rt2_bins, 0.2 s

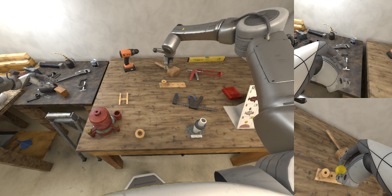R 804 -245 243, 1 0 -100, 91 -42 1, 19, tips 16 33 134, 26 68 136, 7 68 135, -11 47 60. L 717 511 242, 27 -58 -76, -91 -42 0, 31, tips 15 -27 134, 25 -74 135, 7 -74 135, -11 -44 71. Base. Camera 134 -9 691, 65 -9 -76, -14 -99 0

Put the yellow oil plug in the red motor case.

0 108 159 128 127 128 151 246 128 128 128 128 128 128 128 128 128 128 128 128 128 128 128 128 128 128 178 128 128 128 128 128 128 128 128 128 128 128 128 128 128 128
